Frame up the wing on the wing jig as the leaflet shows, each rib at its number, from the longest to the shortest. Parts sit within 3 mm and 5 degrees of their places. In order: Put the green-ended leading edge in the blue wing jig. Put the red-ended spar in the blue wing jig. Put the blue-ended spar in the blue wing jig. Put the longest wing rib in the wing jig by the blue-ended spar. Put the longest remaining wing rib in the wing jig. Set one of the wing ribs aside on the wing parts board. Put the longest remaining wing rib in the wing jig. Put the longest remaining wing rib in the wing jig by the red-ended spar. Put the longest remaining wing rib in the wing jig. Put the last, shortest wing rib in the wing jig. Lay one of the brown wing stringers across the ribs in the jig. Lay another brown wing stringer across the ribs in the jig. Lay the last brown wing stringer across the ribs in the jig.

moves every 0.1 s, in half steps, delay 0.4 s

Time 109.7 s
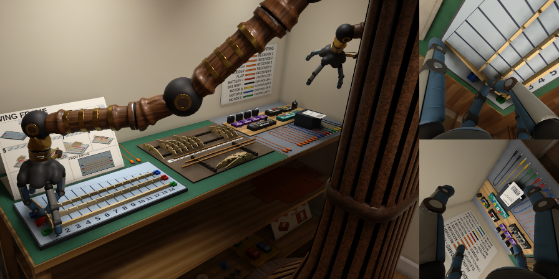C524 R649595712498577564425541448195t500390679i609500679m500609679r391500679e745512635 L379665484495600498575505565000t500509678i628500672m500491679r385500677e484571492

Lt500503500i499500501m500497500
Lm500497500
Li507500495r490500495
Li512500491r481500489
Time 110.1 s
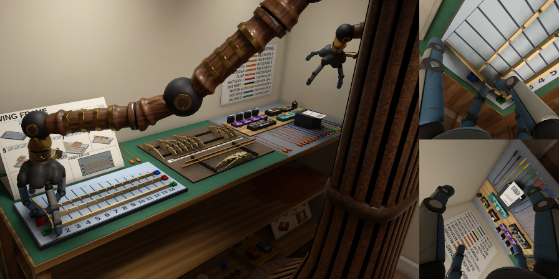C524 R649595712498577564425541448195t500390679i609500679m500609679r391500679e745512635 L379665484495600498575505565003t500511678i628500672m500489679r385500677e484571492

L502496500i510500493m500499500r479500488
L502492500t500501501r480500487
L502488500i511500491r486500490
L502484498i506500495r492500493
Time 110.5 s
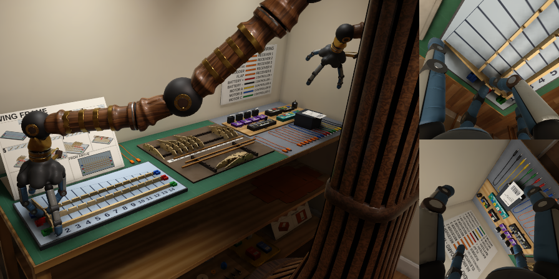C524 R649595712498577564425541448195t500390679i609500679m500609679r391500679e746512635 L379665484495600498575505565008t500514678i631500670m500486679r377500673e484571492

L502476498i507500494
L502470500r498500498
L514468509
L532466526
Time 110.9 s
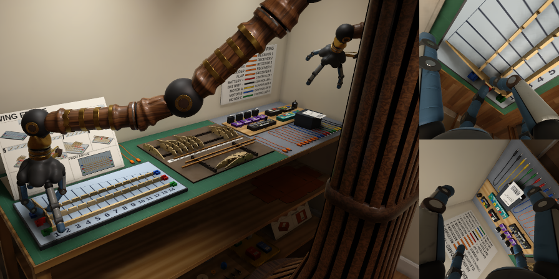C524 R649595712498577564425541448195t500390679i609500679m500609679r391500679e745512635 L379663484495600498575505565009t500515679i642500661m500485679r356500660e485571492

L555472547
L576482567
L591492580e583558523
L599498585
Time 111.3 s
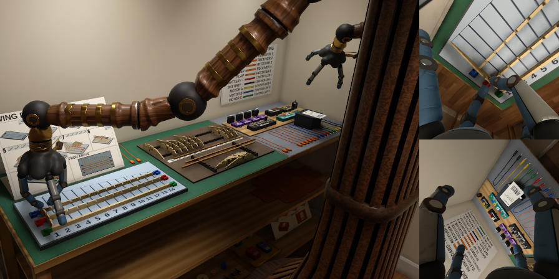C524 R649595711498577564425541448195t500390679i609500679m500609679r391500679e745512635 L382656487495600498575506565009t500515679i645500658m500485679r354500658e490576493

L601502588
L601502588501500496500
L601502588
L601502588
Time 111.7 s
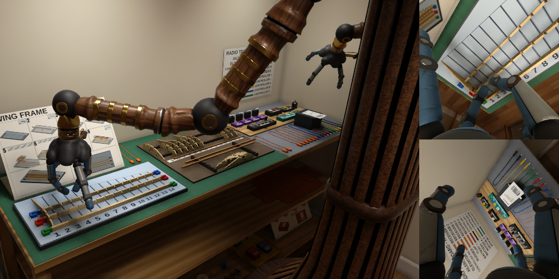C524 R649595712498577564425541448195t500390679i609500679m500609679r391500679e745512635 L401653503494600497575506565009t500515679i646500658m500485679r354500658e509589498

L602502590502498498500
L601502588501498496500
L601502588
L599502589
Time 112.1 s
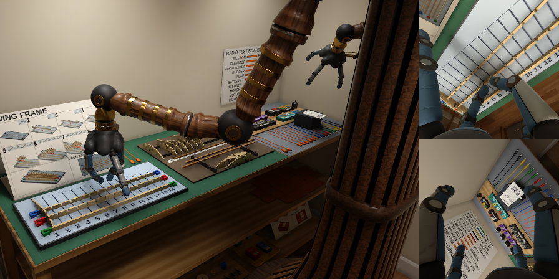C524 R649595712498577564425541448195t500390679i609500679m500609679r391500679e745512635 L423654523495600498575506566009t500515679i646500658m500485679r354500658e527597502

L599502587503500497500
L601502586503500495500
L601500586
L599500587
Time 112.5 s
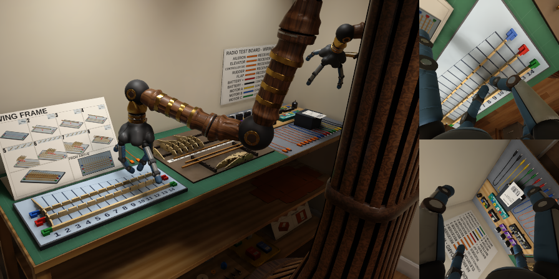C524 R649595712498577564425541448195t500390679i609500679m500609679r391500679e745512635 L445654543496600497575505566009t500515679i646500658m500485679r354500658e542600504

L599502587503500497500
L597500587503498497500
L590500593
L574500603502500498500
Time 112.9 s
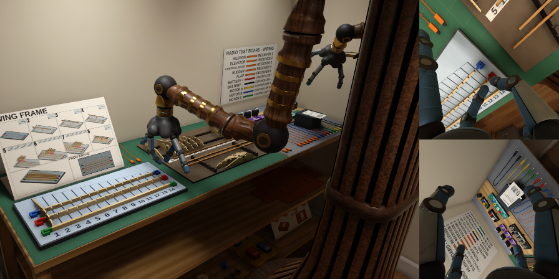C524 R649595712498577564425541448195t500390679i609500679m500609679r391500679e745512635 L467654563497600498574503567009t500515679i646500658m500485679r354500658e552602504

L537500613
L489500617501500496500
L449498614e393470573
L422498603e390460576
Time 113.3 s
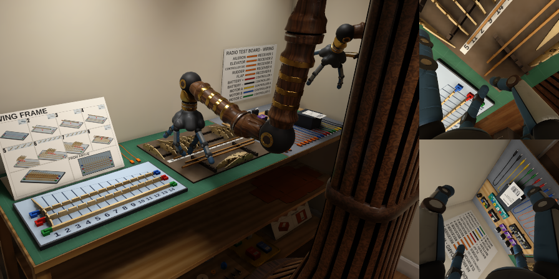C524 R649595712498577564425541448195t500390679i609500679m500609679r391500679e745512635 L487654584498600499574502568009t500515679i646500658m500485679r354500658e554602506

L413500589504500499500e401456573
L424504580
L442510560
L461520537
